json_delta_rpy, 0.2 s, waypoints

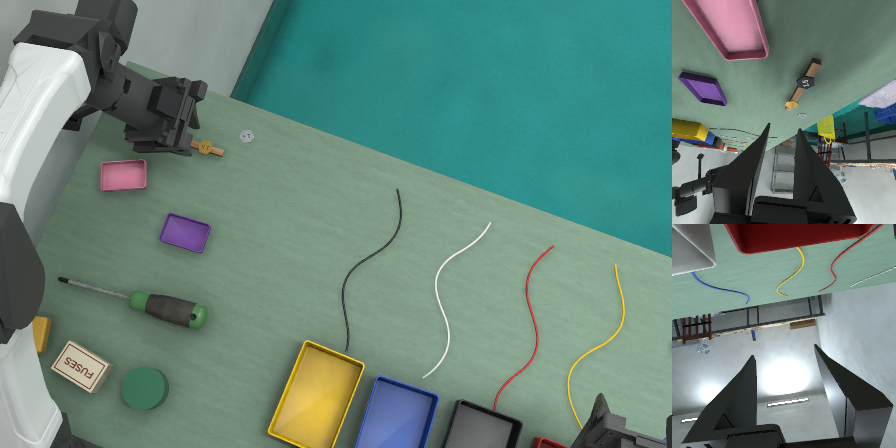R 352 -300 123, 93 5 -38, -6 100 -3, 75. L 487 306 57, 11 -63 -77, 99 13 4, 35. Camera 236 1 975, 23 9 -97, 36 -93 0

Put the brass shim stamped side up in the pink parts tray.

{"left": {"position": {"x": 1.4, "y": 0.7, "z": -1.3}, "rotation": {"roll": 0.8, "pitch": -2.0, "yaw": -3.3}}}
